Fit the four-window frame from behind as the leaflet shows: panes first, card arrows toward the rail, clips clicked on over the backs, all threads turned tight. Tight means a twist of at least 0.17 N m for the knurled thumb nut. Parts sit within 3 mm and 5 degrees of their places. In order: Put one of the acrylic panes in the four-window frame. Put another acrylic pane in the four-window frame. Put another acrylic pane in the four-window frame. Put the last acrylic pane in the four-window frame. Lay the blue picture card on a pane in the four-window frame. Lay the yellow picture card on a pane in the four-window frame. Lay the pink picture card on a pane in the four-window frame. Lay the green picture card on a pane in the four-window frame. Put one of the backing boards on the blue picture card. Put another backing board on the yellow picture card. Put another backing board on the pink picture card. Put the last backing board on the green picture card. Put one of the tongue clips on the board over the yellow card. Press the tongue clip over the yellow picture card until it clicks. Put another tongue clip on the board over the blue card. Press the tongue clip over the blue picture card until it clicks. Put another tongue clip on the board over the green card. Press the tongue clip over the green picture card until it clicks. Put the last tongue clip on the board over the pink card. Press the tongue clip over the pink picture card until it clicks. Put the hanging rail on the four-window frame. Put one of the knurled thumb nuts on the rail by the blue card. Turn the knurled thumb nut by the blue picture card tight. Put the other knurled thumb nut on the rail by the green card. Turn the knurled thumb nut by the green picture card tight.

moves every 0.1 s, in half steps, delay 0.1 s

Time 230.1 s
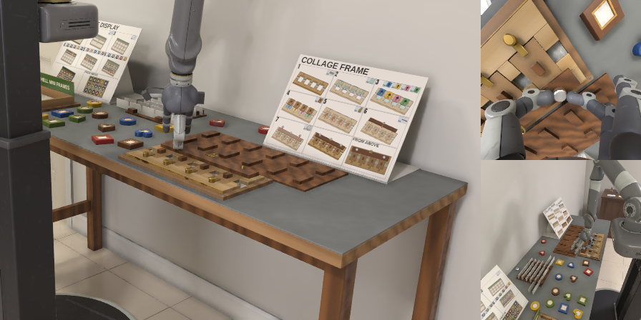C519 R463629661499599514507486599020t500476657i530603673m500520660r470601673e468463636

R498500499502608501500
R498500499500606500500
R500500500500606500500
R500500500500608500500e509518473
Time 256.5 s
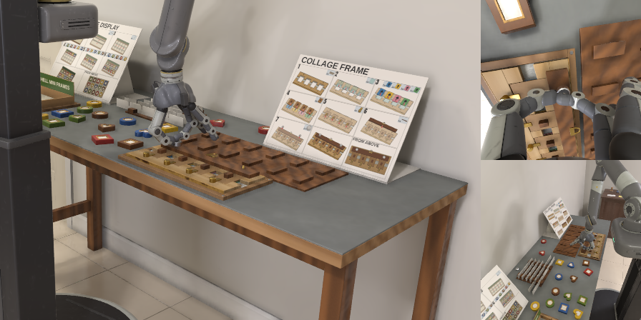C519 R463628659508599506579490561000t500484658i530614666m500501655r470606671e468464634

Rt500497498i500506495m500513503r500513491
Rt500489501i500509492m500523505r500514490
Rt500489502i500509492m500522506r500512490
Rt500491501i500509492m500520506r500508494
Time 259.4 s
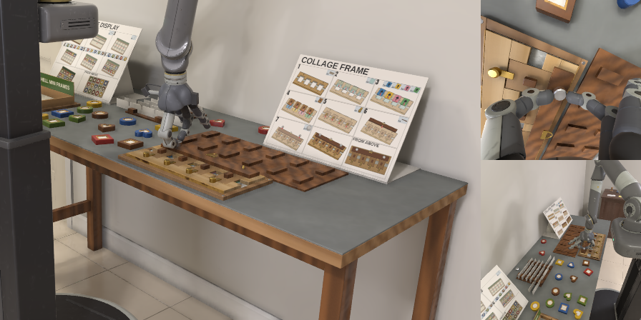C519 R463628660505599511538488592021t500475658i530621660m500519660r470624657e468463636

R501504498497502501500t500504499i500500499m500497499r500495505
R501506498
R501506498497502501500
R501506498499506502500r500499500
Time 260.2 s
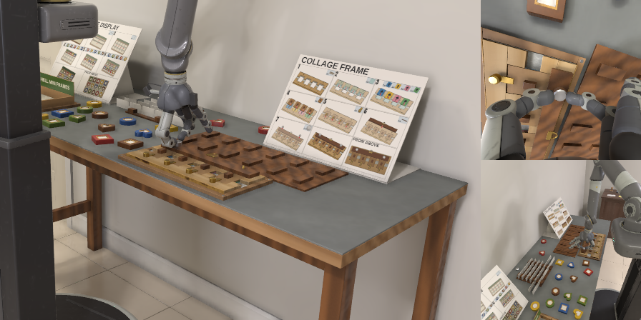C519 R463629661506599509554489583019t500477657i530618663m500519658r470618662e468463637

R501506498500550500500
R500504500500536500500
R499504502500520500500
Rt500503499m500494498r500499501
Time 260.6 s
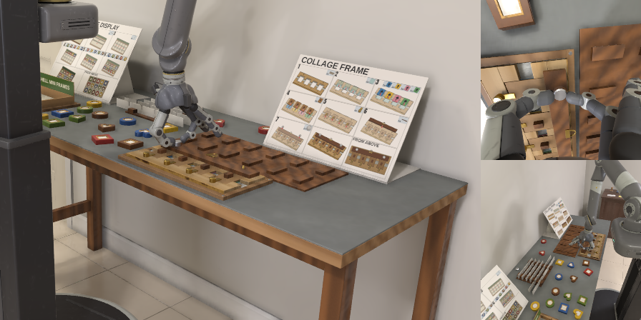C519 R464629660508599507577489563019t500477657i530619662m500519659r470618662e469464635

hold
Rt500504499i500500499m500493498r500499502
R499504502500502500500t500505498m500492497r500498502
R499504502500512500500
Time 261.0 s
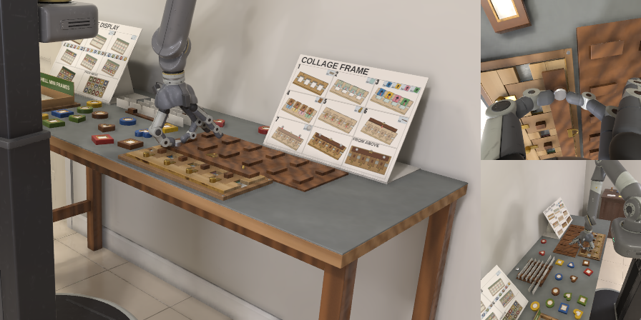C519 R464629660509599507579489560019t500477657i530619662m500519659r470618662e469464635

R499504502500526500500t500506498i500503498m500491497r500499501
R499504502500538500500m500490497r500498501e505510489
R498504504500544500500
R497504505500538500500t500507497i500502498m500489496r500499500
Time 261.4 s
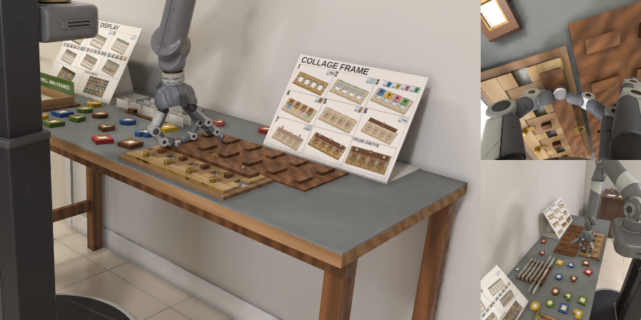C519 R464629659510599505588489546018t500477657i530616664m500518659r470616664e469465633

R498504504500526500500t500508496m500489495r500499501
R499504502500514500500
Rt500509496i500503498m500487495r500498502
hold
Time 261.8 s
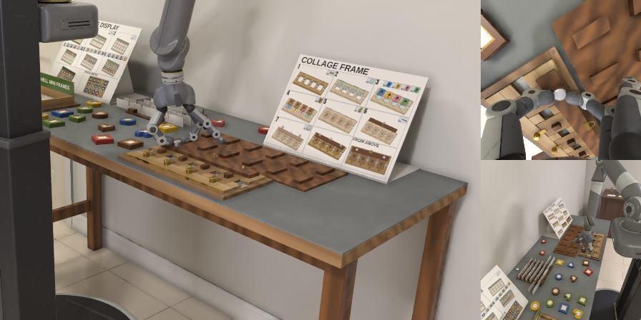C519 R464629660511599503596489527018t500477657i530614666m500518659r470614666e469466632

hold
R499504502499510502500e504506493
R499504502499524502500
R499504502500536500500
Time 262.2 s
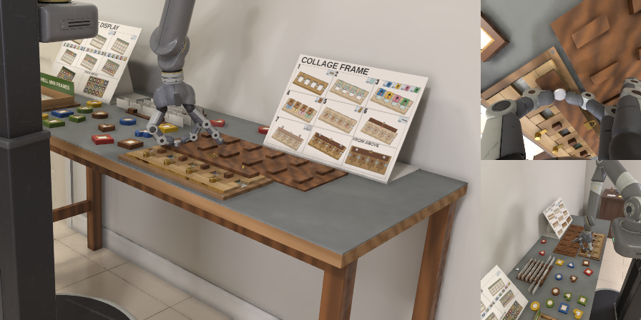C519 R464629660510599502597489524018t500477657i530616664m500518659r470613667e469466632

R499504502500544500500
R500506500502540501500
R501506503502530501500
R502506501500518500500
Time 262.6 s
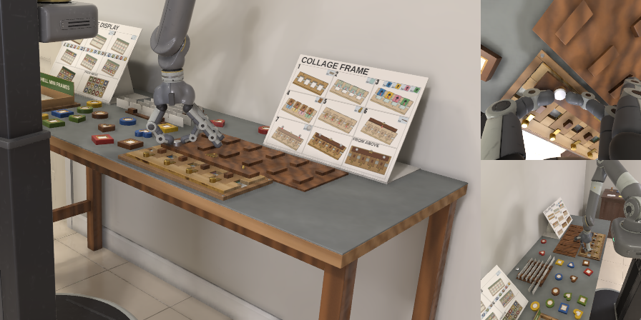C519 R464629660510599500599490494018t500477657i530616664m500518659r470612667e470467630

hold
Rt500510495i500500499m500485493
hold
Rt500508496i500501499m500488495
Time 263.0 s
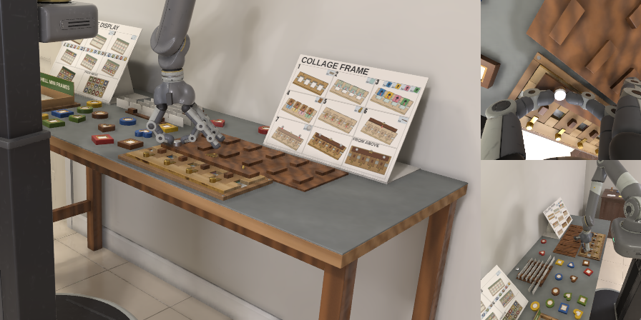C519 R464629660510599499599490489018t500477657i530614666m500518659r470612667e470467630

Rt500503499m500496499
Rt500499500i500504497m500501500
Rt500498500m500502500
Rt500496500m500504501
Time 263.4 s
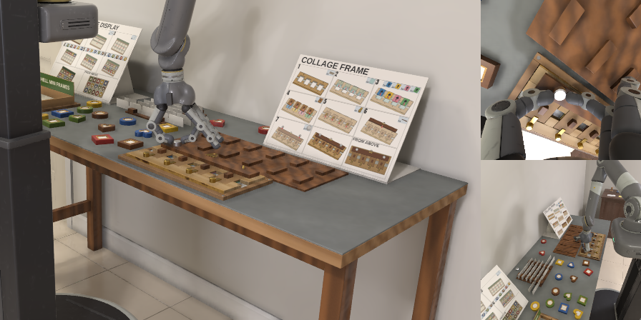C519 R464629660510599499599490489020t500476657i530613667m500519658r470612667e470467630

Rt500496500m500504501
hold
Rt500498500
hold
Rt500500501i500506495m500502500r500505496
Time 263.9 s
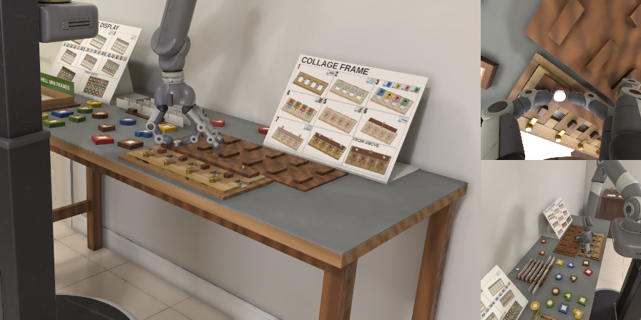C519 R464629660510599499599490488028t500472657i530613666m500523659r470612667e470468630

Ri500507495r500506496
hold
hold
R499498502499472497500t500501500
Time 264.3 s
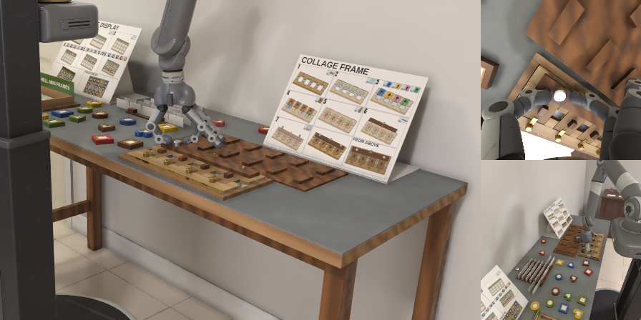C519 R464629660510599499599490488029t500472658i530619662m500524659r470618663e470468630

R499494502500444496500m500499500e496492500
R497496501501420498500i500502499r500501499
R498498499500404500500i500503497m500500501r500504497e493486510
R500500500500396500500i500503497r500505496
